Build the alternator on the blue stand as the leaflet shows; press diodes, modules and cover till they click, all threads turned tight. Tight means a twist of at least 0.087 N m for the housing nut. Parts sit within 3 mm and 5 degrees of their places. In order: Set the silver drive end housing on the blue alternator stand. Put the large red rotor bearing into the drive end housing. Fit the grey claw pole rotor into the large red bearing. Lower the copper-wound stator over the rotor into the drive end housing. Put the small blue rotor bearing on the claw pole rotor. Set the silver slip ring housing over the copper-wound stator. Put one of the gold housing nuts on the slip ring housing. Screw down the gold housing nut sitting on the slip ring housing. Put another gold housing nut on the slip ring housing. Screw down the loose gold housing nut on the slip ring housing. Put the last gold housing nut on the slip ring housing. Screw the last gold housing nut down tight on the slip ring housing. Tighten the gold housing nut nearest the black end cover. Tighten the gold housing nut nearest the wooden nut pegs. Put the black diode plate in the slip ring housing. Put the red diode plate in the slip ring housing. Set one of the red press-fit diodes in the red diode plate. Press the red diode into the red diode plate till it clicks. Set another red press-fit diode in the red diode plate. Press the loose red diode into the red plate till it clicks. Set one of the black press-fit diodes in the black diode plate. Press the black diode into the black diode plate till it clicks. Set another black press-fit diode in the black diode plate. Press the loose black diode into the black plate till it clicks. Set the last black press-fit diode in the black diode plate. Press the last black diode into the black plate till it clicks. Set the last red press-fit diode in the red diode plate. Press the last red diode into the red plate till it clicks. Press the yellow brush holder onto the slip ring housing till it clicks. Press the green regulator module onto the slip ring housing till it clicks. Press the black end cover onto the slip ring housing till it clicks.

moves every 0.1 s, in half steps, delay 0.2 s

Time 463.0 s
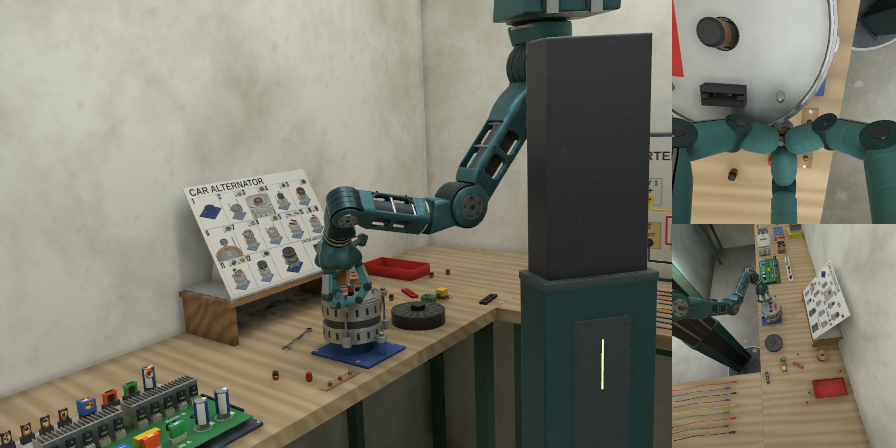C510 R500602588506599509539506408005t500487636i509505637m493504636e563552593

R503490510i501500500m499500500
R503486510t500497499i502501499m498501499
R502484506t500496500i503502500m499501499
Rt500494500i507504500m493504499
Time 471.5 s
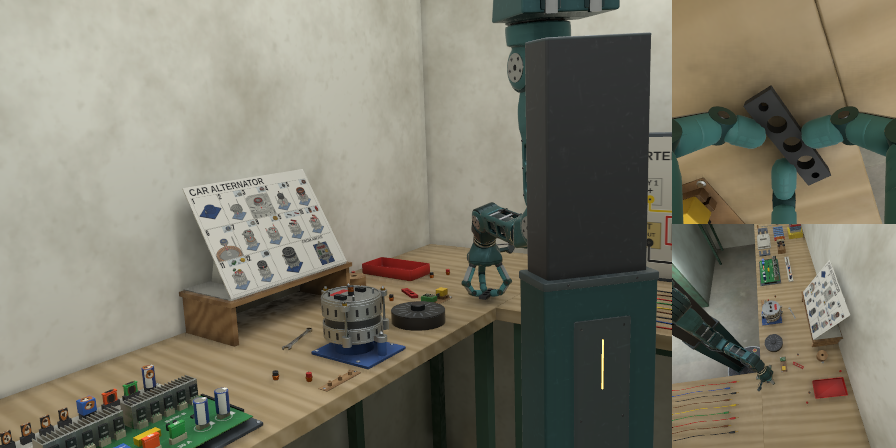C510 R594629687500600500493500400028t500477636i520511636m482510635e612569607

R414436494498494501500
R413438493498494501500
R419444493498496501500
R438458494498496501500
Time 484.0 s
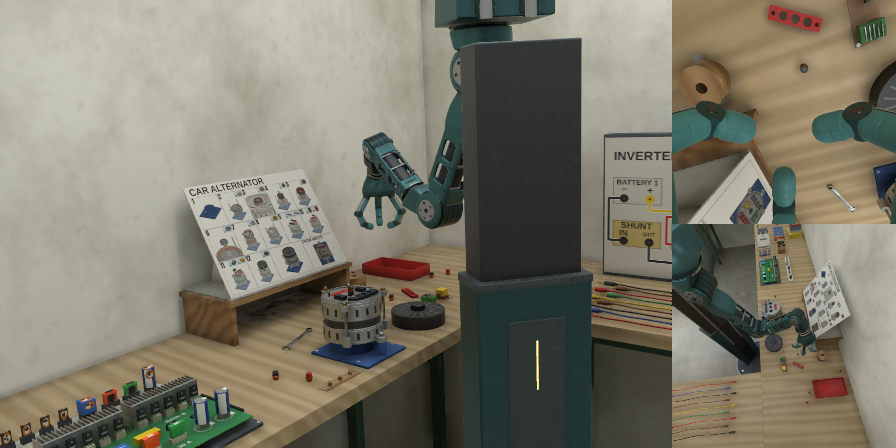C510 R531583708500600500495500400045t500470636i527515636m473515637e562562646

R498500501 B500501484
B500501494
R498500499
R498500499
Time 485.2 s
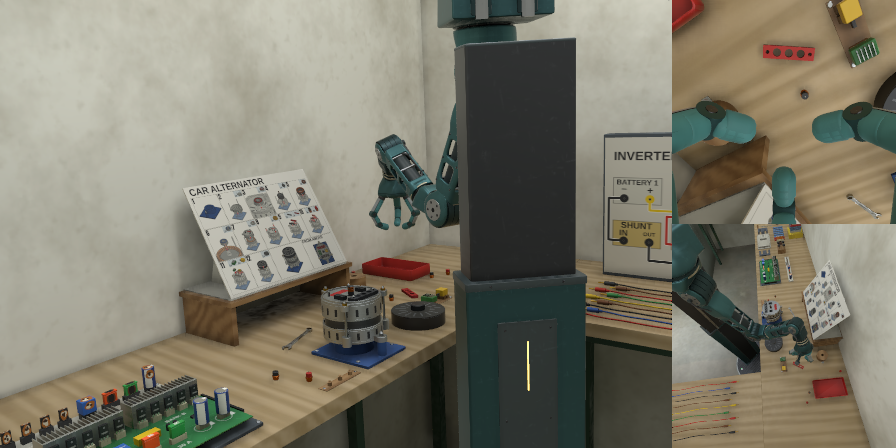C510 R539588712500600500474500403045t500470636i527515636m473515637e565562645

R513570503500564500500
R513570501500566500500
R513570501501566498500
R513568501501564498500
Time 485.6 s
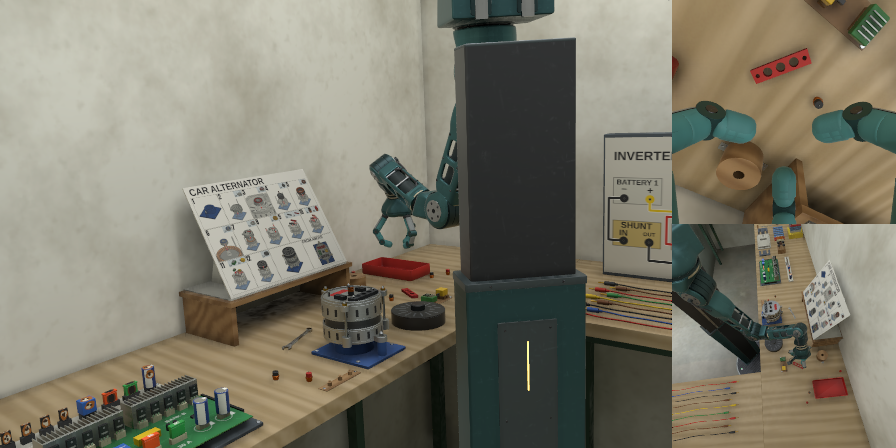C510 R542603712499600499433499426045t500470636i527515636m473515637e564562646

R511564501500560500500
R509548502500546500500
R506532500500530500500
R502514501500514500500
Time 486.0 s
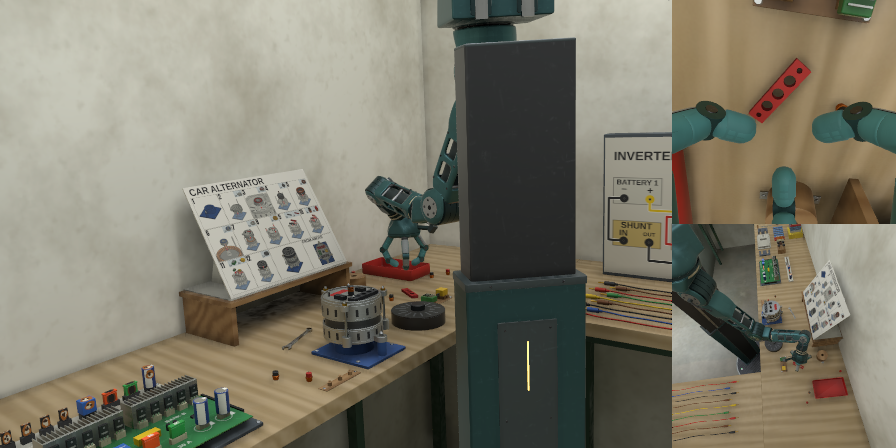C510 R544617712500600499407500463045t500470636i527515636m473515637e562560650

R500504500500504500500
hold
hold
hold
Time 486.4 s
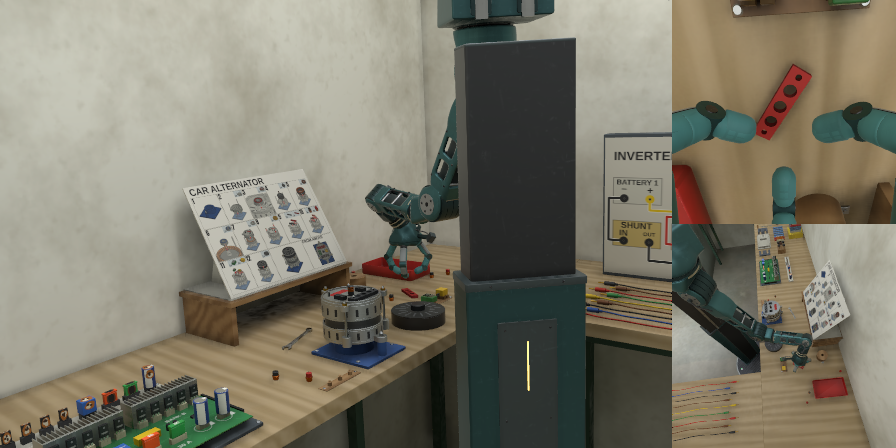C510 R545620712500600500404500472045t500470636i527515636m473515637e562559651

R500518500
R500538500
R500544500501502502500
R500538500
R500530500502500499500
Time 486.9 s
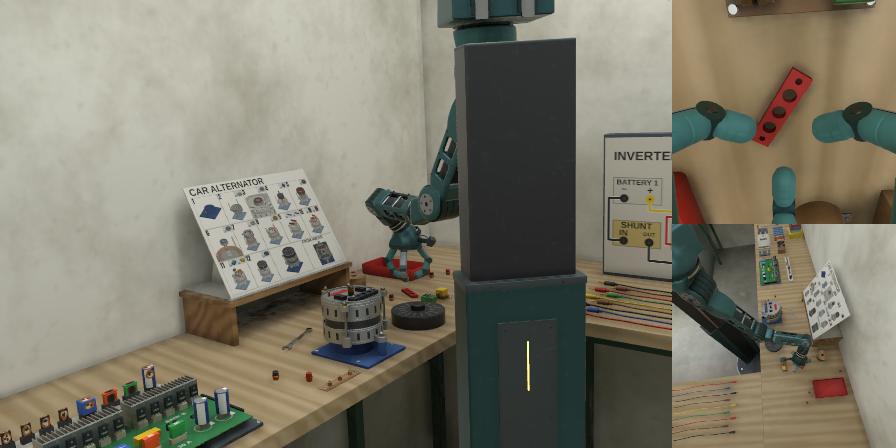C510 R545626712500600499404500472045t500470636i527515636m473515637e562559652

R500522500
R500520500
R500520500
R500518500
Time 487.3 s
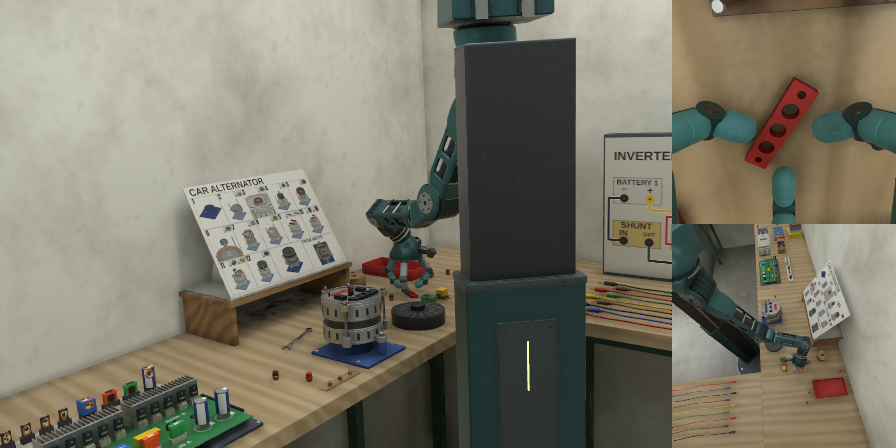C510 R545632712500600500404500473045t500470636i527515636m473515637e561558653

R500516500
hold
hold
Rt500504500i498499500m502499500
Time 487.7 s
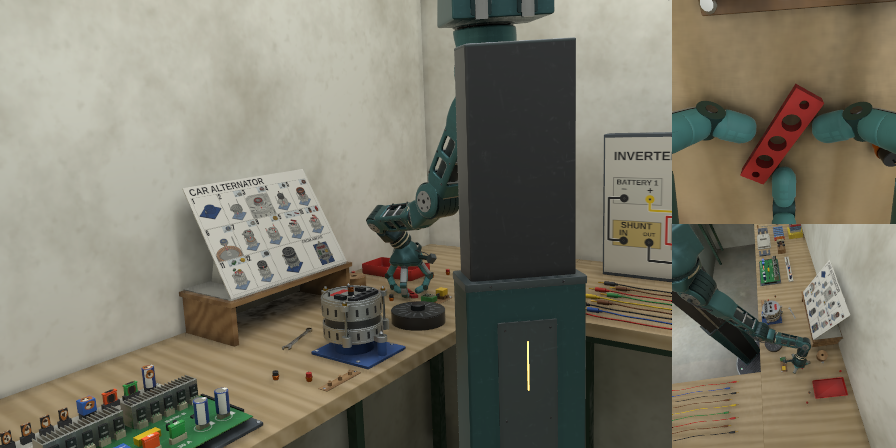C510 R545635712500600500404500473044t500470636i526515636m474515636e560557654

Rt500506500i496498500m504498500
hold
Rt500504500i496498500m504498500
Ri496498501m504498501
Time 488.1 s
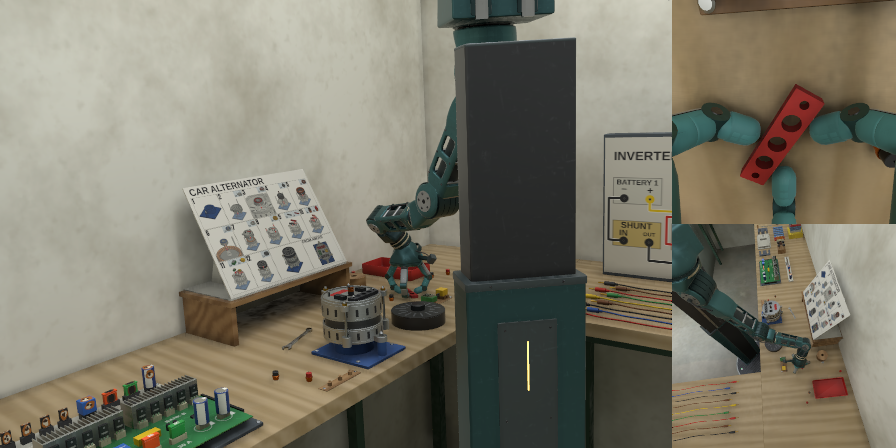C510 R545635712500600500404500473037t500475636i524514636m476514636e560557654

Rt500502501m504498501
Rt500502501i496498501m504498501
Rt500503500i496498500m504498500
Rt500498500i499500500m505497500
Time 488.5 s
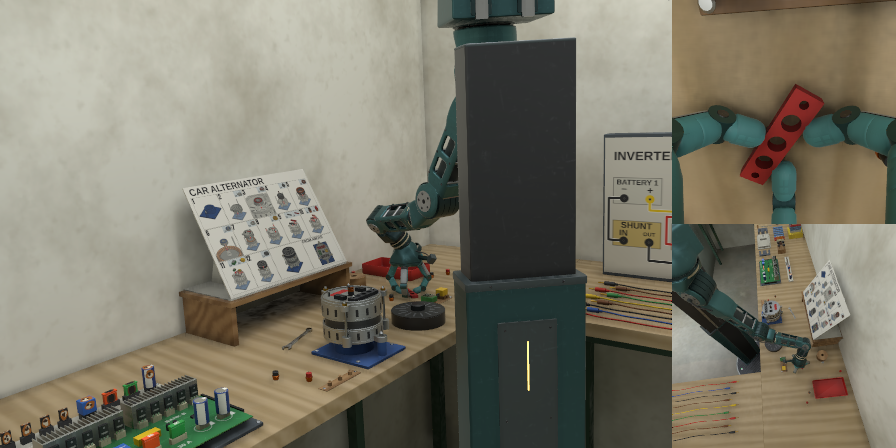C510 R545635712500600501404500473030t500477637i520512636m480512637e560557653

Rt500500499i499499499m501499499
Rt500502498i497498498m503498498
Rt500504498i496497498
hold
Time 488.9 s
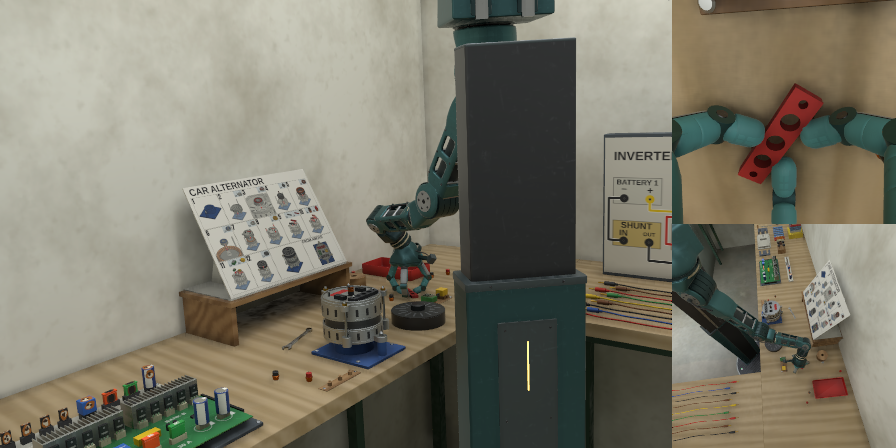C510 R545635712500600500404500473027t500476636i519511636m482510636e560557653

Rt500504499m503498499
Ri498498499
Ri498498499
hold
hold
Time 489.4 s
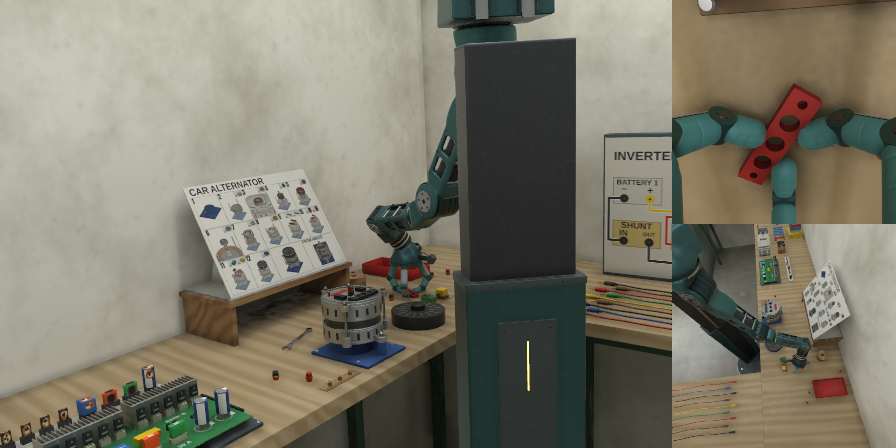C510 R545635712500600500404500473025t500477636i517510636m483510636e560557653

R500500500
R500496500
R500490500i498497499m502498499
R499484498i498497499m502497498
R497480490500496500500i499497499m502497498
R491478482500488500500i499497498m502497498
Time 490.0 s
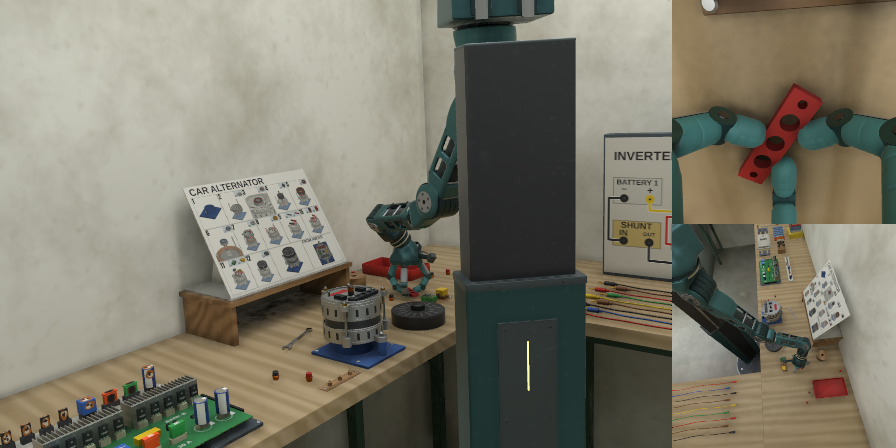C510 R545633712500600500404500473025t500477636i517510636m483510636e561558653

R481472462500474500500i499497498m502497498
R471466439500462500500i499497498m501497498
R461460419500452500500i499497499m501497499
R456454406500442500500i499497499m501497499
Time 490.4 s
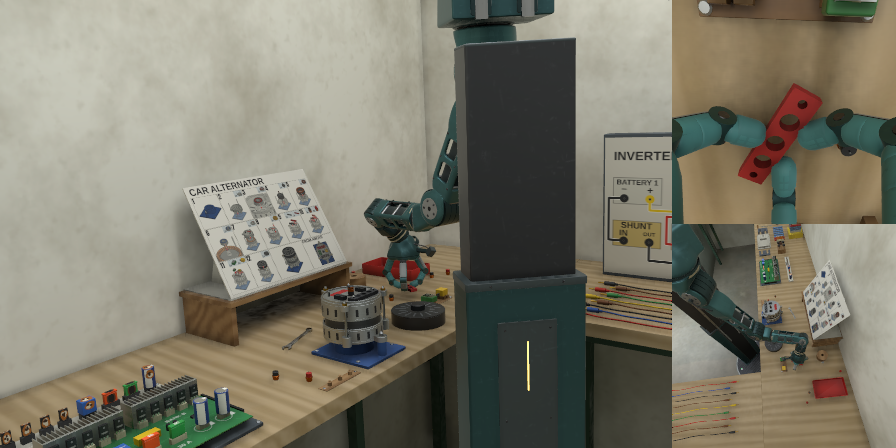C510 R541627704500600500410500456025t500477636i517510636m483510636e564563643

R454454400500438500500i499497499m501497499
R452456401498438501500i499497499m501497499
R452456401498438501500i499497499m501497499
R452458399498436501500i499497499m501497499
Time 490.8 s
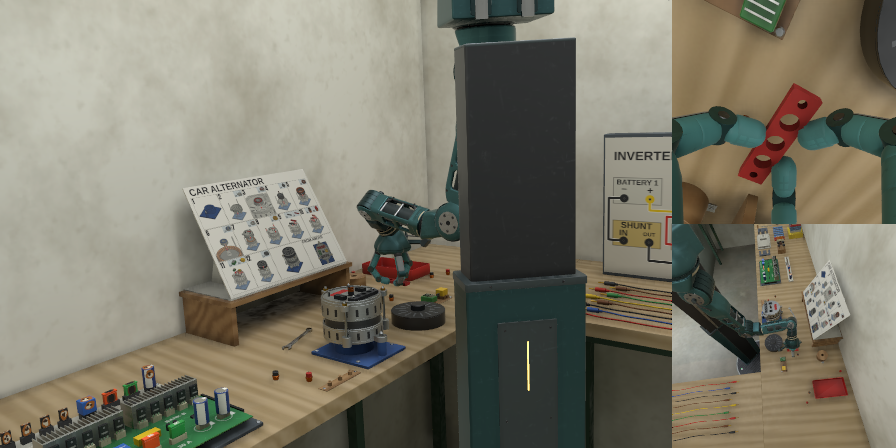C510 R531617683500600501438501421025t500477636i517510636m483510636e571567627

R452460399498436501500i499497499m501497499
R449460398498436501500i499497499m501497499
R449460398498436501500i499497499m501497498
R449462398498436501500i499497498m501497498
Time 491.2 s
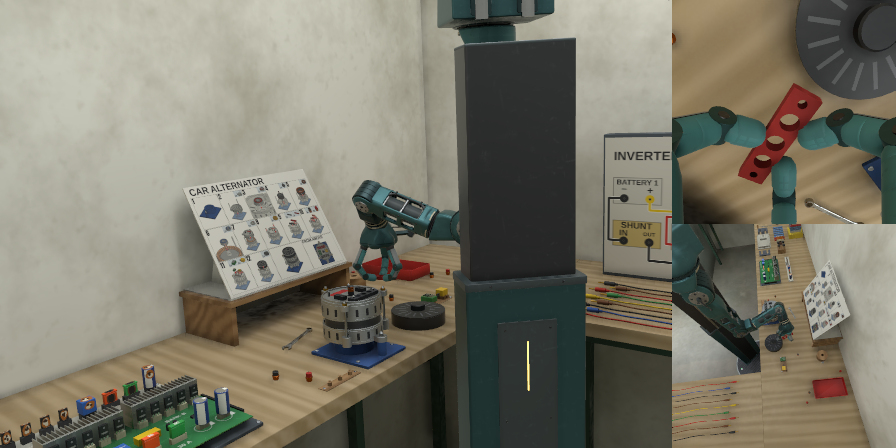C510 R521608661500600501481501402025t500477636i517510636m483510636e576569619

R449464398498436501500i499497498m501497498
R449466398498436501500i499497499m501497499
R447468396498434501500i499497499m501497499
R447470396498436501500i499497499m501497499
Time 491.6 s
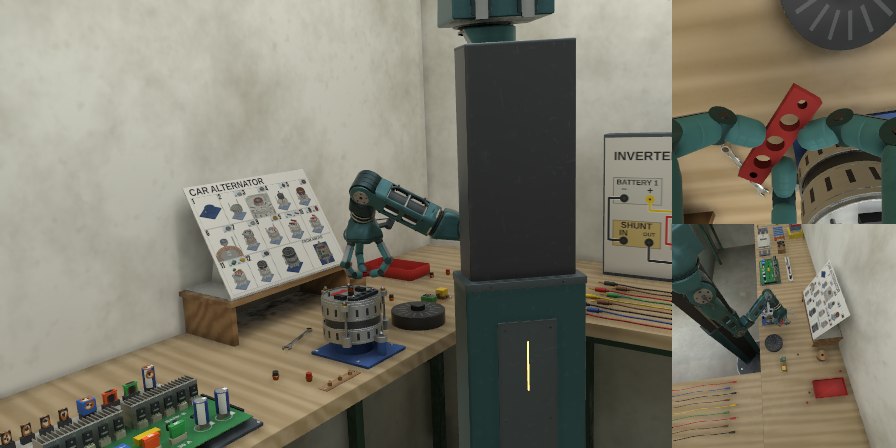C510 R510600639500600501529501404025t500477636i517510636m483510636e576569617

R450478400498438501500i499497499m501497499
R455488411498444501500i499497499m501497499
R466502435498460501500i499497499m501497499
R479512460496476501500i499497499m501497499
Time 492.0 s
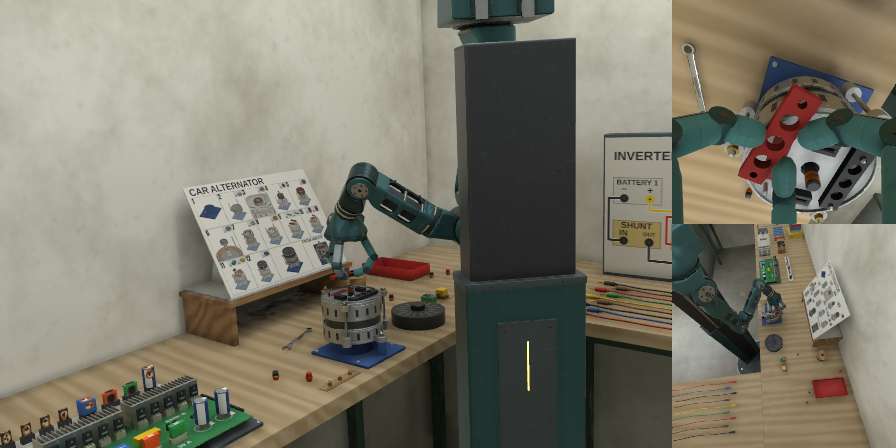C510 R500595618500600502568501427025t500477636i517510636m483510636e570568615

R491512484i499497499m501497499
R499504496498498501500i499497499m501497499
R500500500i499497499m501497499
Ri499497499m501497499
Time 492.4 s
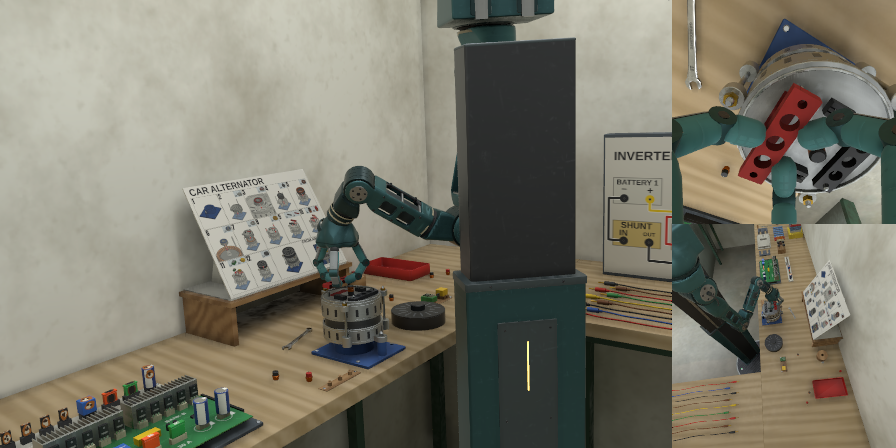C510 R498597612500600500576500435025t500477636i517510636m483510636e569568614

Ri499497498m501497498
R498506501499500498500i499497498m501497498
R500512500i499497499m501497499
R500512500i500497499m501497499
R500512500i500497499m501497499
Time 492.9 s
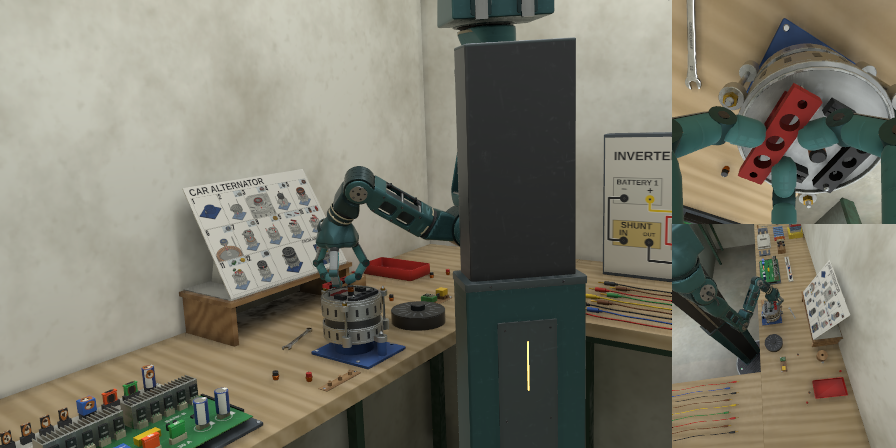C510 R498598612500600500576500435025t500477636i517510636m483510636e569568614

R500514500i499497499m501497499
R500514500i499497499m501497499
R500510500t500504498i499497499m501497499
Ri499497499m500497499
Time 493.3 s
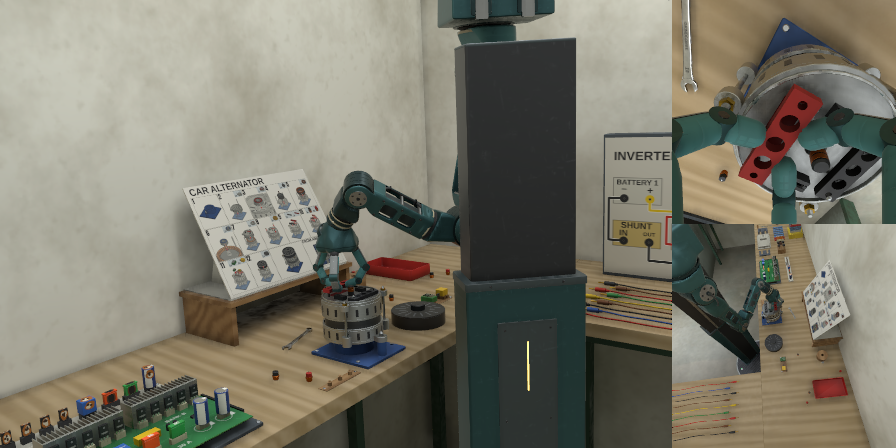C510 R498601612500600500576500435025t500477636i517510636m483510636e570568614

Ri500497499m500497499
Ri500497499m500497499
Rt500503499i500498500m500498500
R500500500t500501499i500499500m500499500
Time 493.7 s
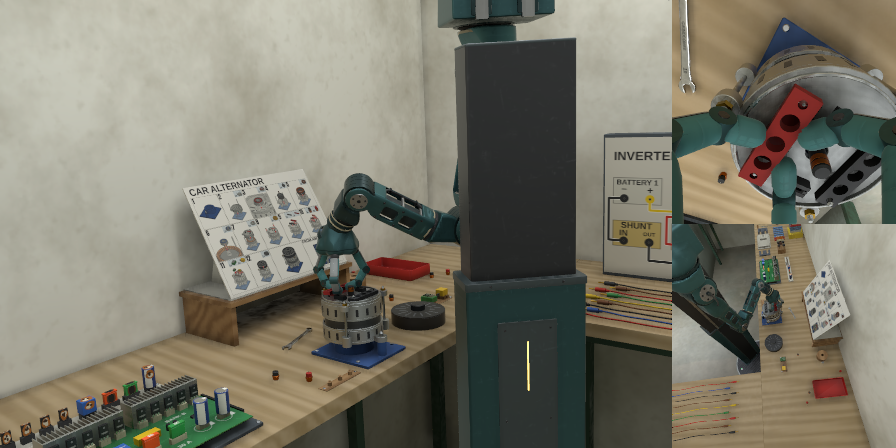C510 R498601612500600500576500435025t500477636i517510635m483510635e571568614

Rt500499500i501500500m499500500
Rt500499500i501501500m499501500
Rt500498500i502501500m498501500
Rt500498499i503502500m497502500
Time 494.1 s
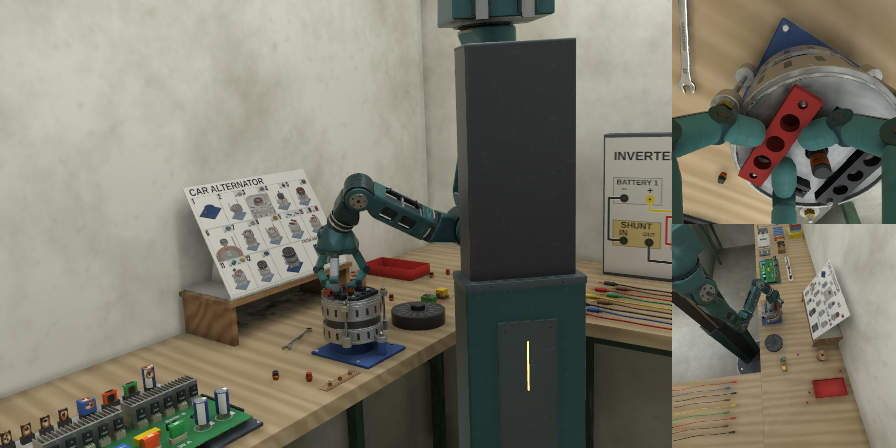C510 R498601612500600500576499435026t500476637i517510635m483510635e571568614

Rt500495500i507504501m493504501
Rt500496500i508504501m492505501
R500498500t500498500i508504501m492505502
R500490500i506504501m493504502
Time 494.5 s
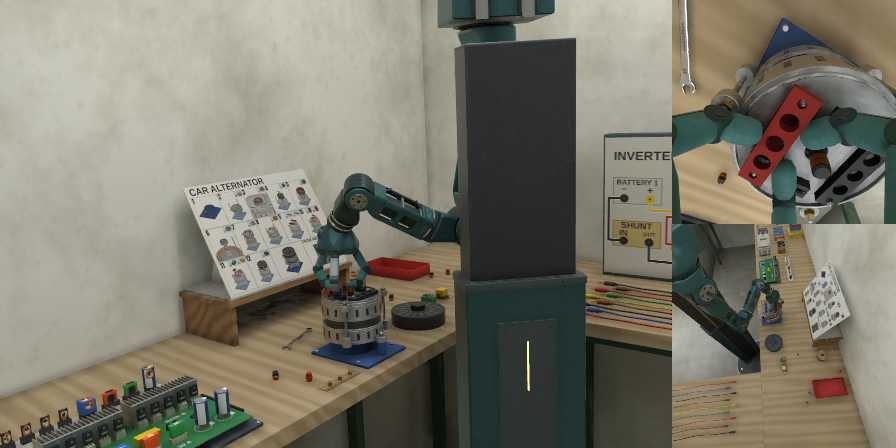C510 R498601612500600500576500435034t500472636i521512635m480512635e570568614

R499480498t500501500i505503501
R499470498i500500501m499500501
R500462500i498499500m502499500
R501462502i497498500m503498500
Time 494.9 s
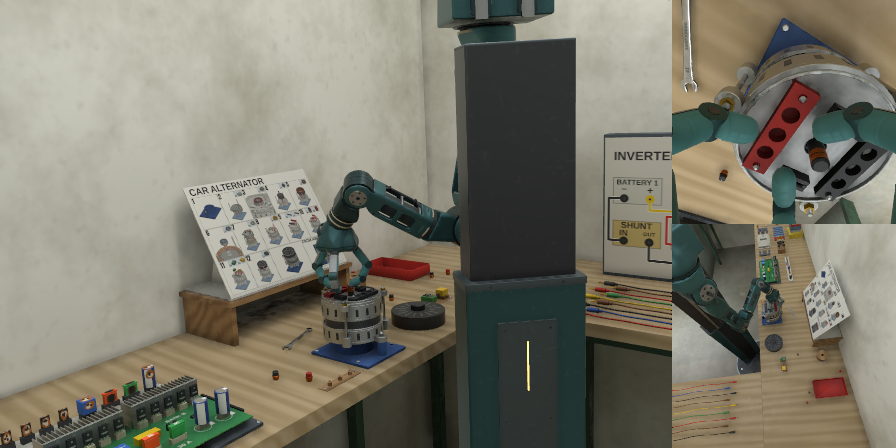C510 R498598612500600500576500435045t500471636i528516636m473516637e569568614

R501468502
R500482500
hold
hold
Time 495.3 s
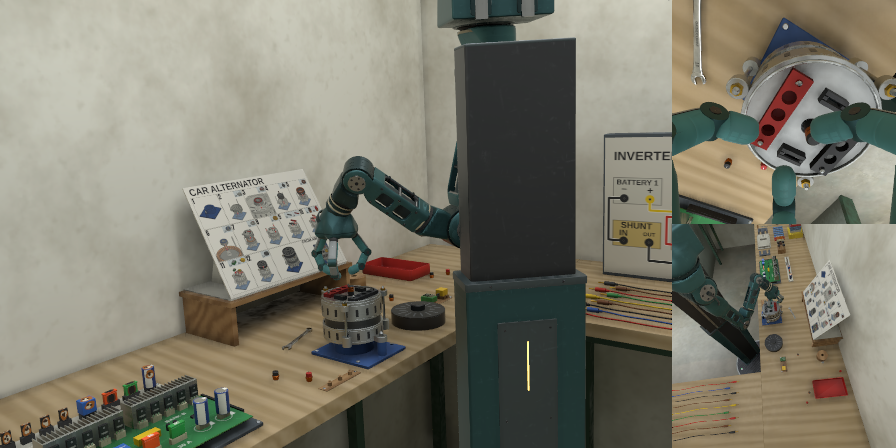C510 R498590612500600500576500435041t500472636i525514636m475514637e566567613

hold
Rt500498502i502501502m498501502
Rt500487511i512507511m488507511
Rt500470516i529517517m470517517
Rt500456514i540523514m460523514
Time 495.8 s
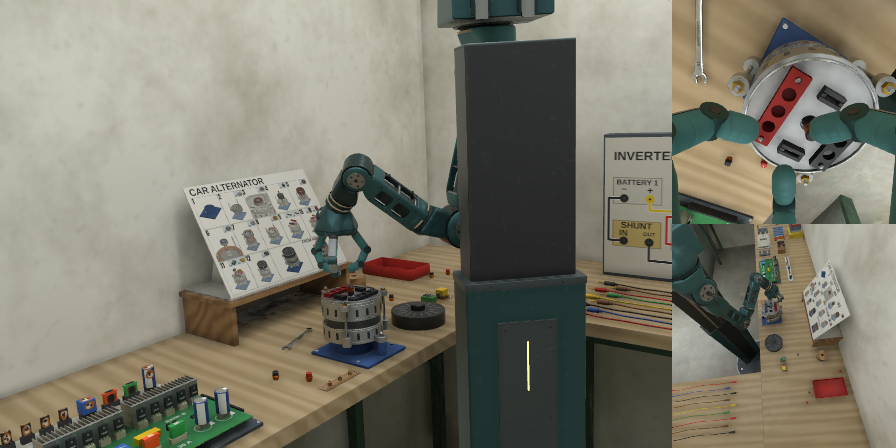C510 R498590612500600500576500435046t500469640i527516639m473516640e566567613

Rt500460506i536521506m464521505
Rt500472500i523513499m477513499
Rt500486498i511506498
hold
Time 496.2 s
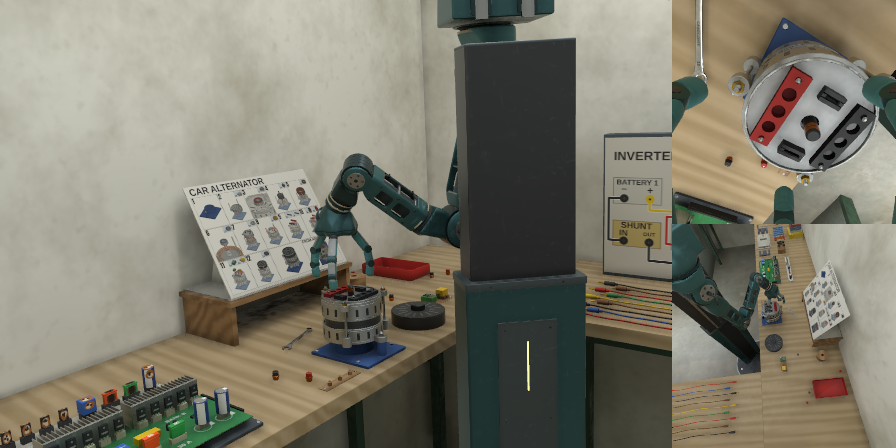C510 R498590612500600500576500435142t500422654i569540653m431540653e566567613

hold
R512498522500506500500t500512500i495497500m505497500
R527498547500512500500t500517500i489494500m510494500
R543500575500516500500t500513500i489494500m510494500
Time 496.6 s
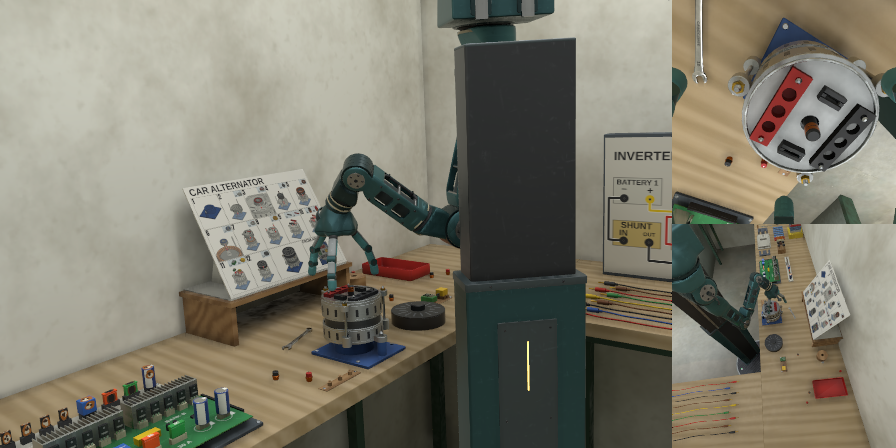C510 R498590614500600500575500433148t500418653i572542652m428541652e566567613

R555498595500520500500t500507500i490494500m510494500
R562498605500524500500t500503500i490494500m510494500
R562498607499524498500t500503500i489494500m510494500
R562500605501524498500t500504500i490494500m510494500
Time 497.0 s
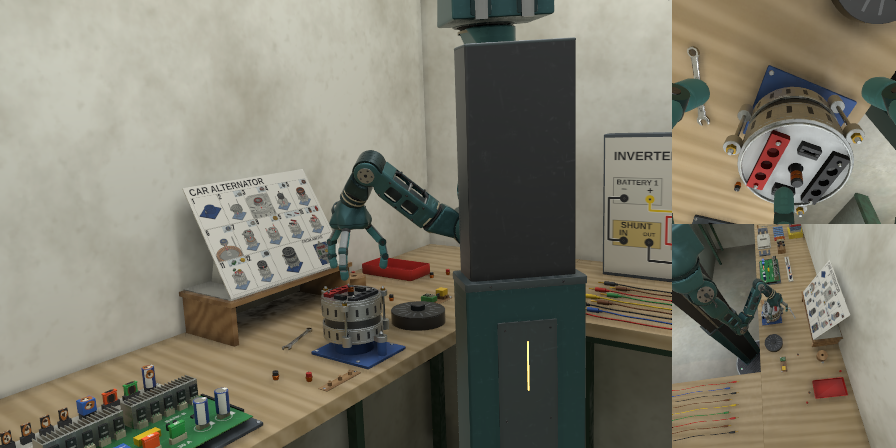C510 R509590633500600499564499423119t500433653i559534652m441534653e575569617

R560500606502524499500t500506500i490494500m510494500
R560500608502524499500t500508500i489494500m510494500
R563500609502524499500t500508500i489494500m510494500
R562500607502524499500t500508500i490494500m510494500
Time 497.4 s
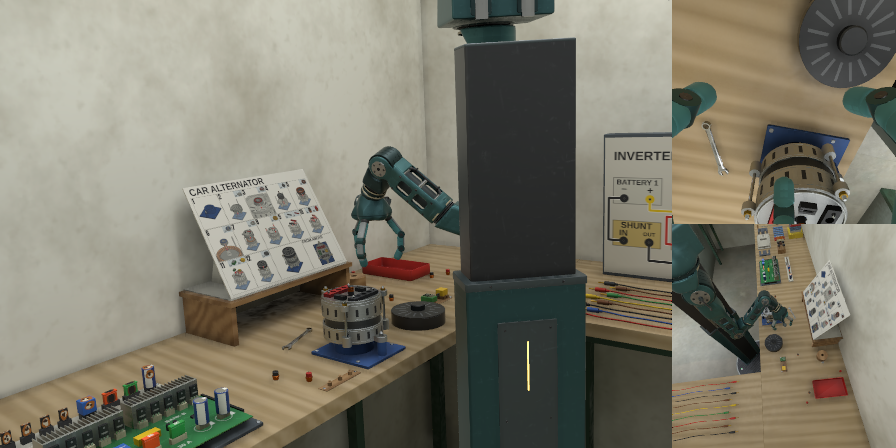C510 R523590656500600499549499413096t500439653i546527652m453527653e580569618

R560502608502524499500t500508500i490494500m510494500
R561502610502526499500t500508500i490494500m510494500
R561502610501526498500t500510500i490494500m511494500
R561502610503524497500t500512500i490494500m511494500
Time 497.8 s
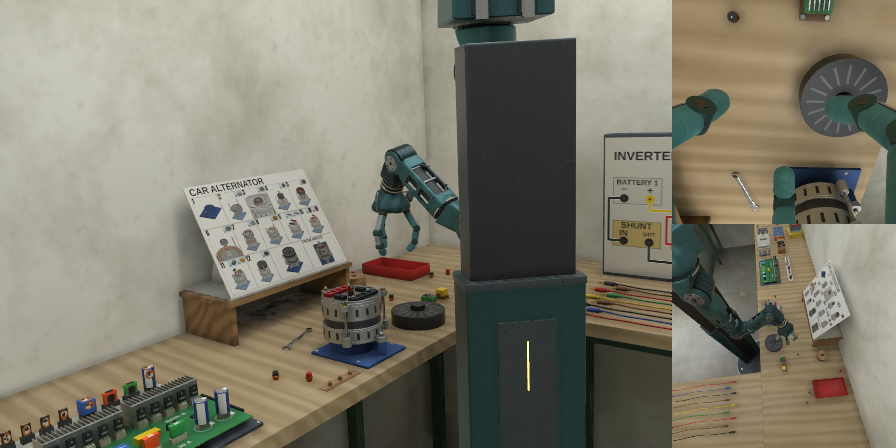C510 R536590680500600498532499405071t500449653i534520653m465520653e578569622

R561502610504524499500t500512500i490494500m511494500
R561502610502524499500t500513500i489494500m511494500
R561502610502524499500t500513500i491495500m506496500
R561504610502524499500t500513500i495497500m505497500
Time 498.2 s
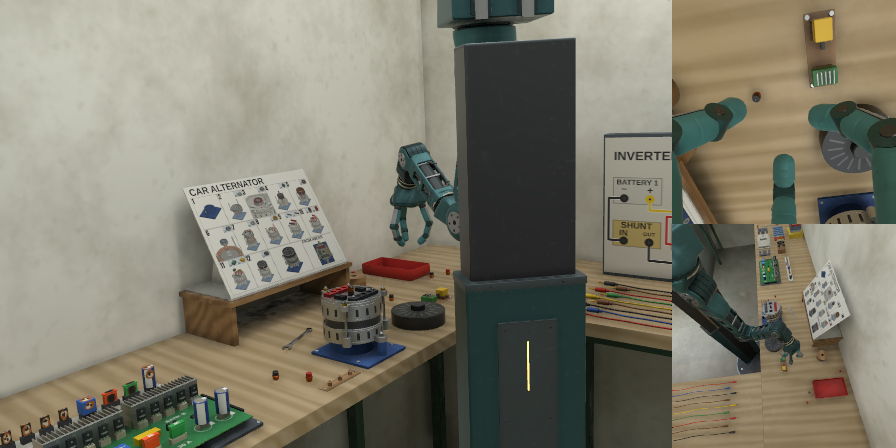C510 R550591703500600499514499401044t500463653i523513653m477513653e575567635

R561506610501524498500t500513500i497498500m504498500
R561506610501524498500t500505498i493496497m508495497
R559506610502524499500t500515493i479488488m522487488
R559508610502524499500t500503499i497498499m503498499
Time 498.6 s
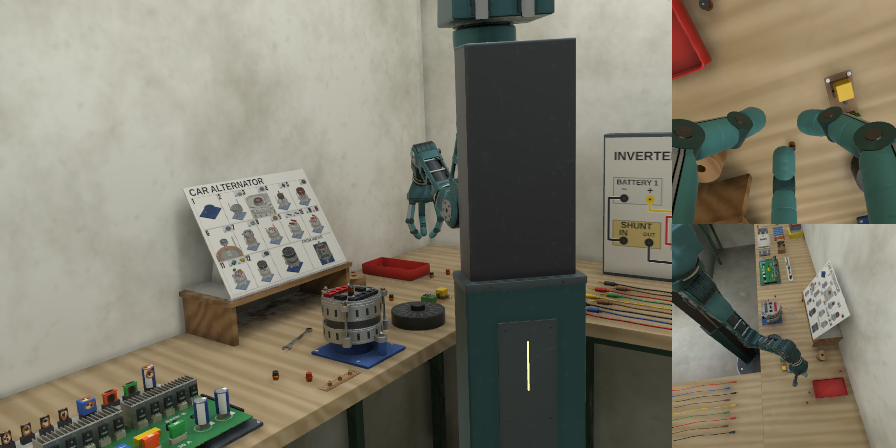C510 R563592727500600499496499400024t500478653i517510652m483510653e575561651

R560512608502524499500t500511497i490495495m510494495
R557516603502524499500t500494504i510506505m490506505
R550520592502522499500t500496503
R535522567504516499500
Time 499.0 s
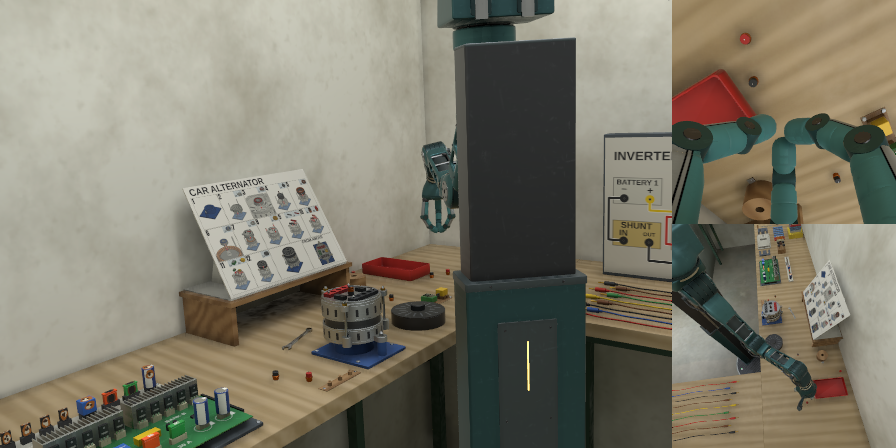C510 R576595750500600498478498403004t500486650i508504648m493504648e578551669

R519522540504508499500
R507514519
hold
hold
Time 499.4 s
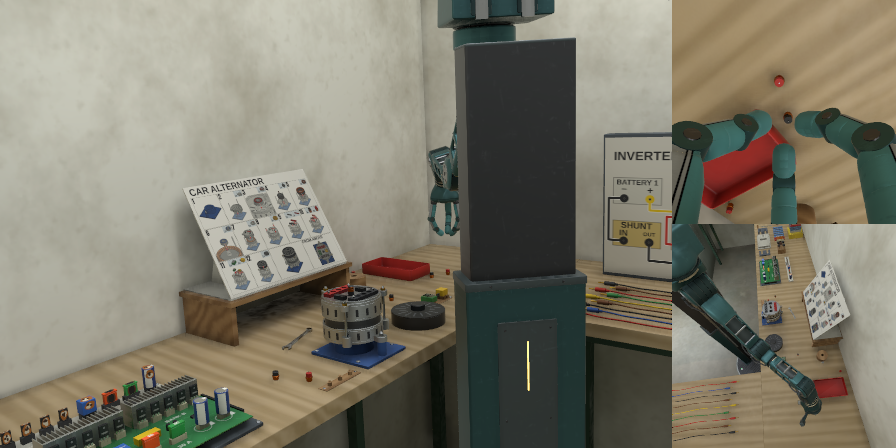C510 R582599760500600499470499404022t500480653i516509652m484509652e580544677

hold
hold
hold
R499500502500502500500
